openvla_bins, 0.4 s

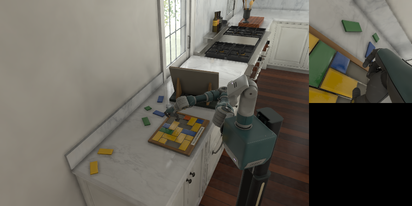R 130 116 1696, 20 72 67, -78 -30 55, 33, tips 16 14 109, 15 80 110, 6 44 71, -10 40 62, -22 39 56. Base. Camera 1110, -6 -83 -55

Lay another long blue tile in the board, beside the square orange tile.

113 116 148 126 173 165 88 128 128 128 128 128 128 128 128 128 128 128 130 129 128 129 128 128 128
